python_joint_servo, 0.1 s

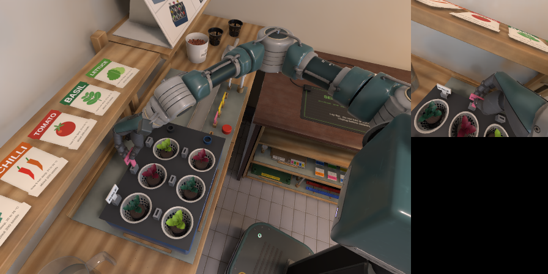R joints 86 21 -88 94 57 -58 75, 595 128 192, -4 34 -94, 98 20 3, 0, tips 15 40 124, 23 54 125, 6 53 125, -10 43 56, -22 42 51. Torso joints 688. Base. Camera 277 320 731, 26 -53 -81, -87 -50 5
arm.servo_j([1.499, 0.373, -1.536, 1.634, 0.997, -1.005, 1.315])
arm.gripper.move(0.000)
arm.move_thumb(0.015, 0.040, 0.124)
arm.move_index(0.023, 0.054, 0.125)
arm.move_middle(0.006, 0.053, 0.125)
arm.move_ring(-0.010, 0.043, 0.056)
arm.move_little(-0.022, 0.042, 0.051)
torso.move(0.688)
base.move(0.000, 0.000, 0.000)

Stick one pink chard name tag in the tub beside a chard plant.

arm.servo_j([1.492, 0.375, -1.539, 1.641, 0.974, -0.992, 1.318])
arm.move_thumb(0.018, 0.059, 0.116)
arm.move_index(0.021, 0.044, 0.121)
arm.move_middle(0.006, 0.044, 0.120)
arm.move_little(-0.021, 0.042, 0.051)
